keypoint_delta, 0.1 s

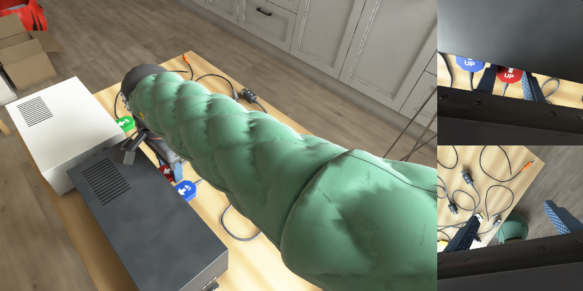R -85 281 777, 0 100 0, 9 0 100, 110. L -110 500 365, 1 100 1, -66 0 75, 39. Camera 556, -1 76 65, 100 2 0

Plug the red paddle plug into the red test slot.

R500500501501500499501500499 L492499493524500470473500527
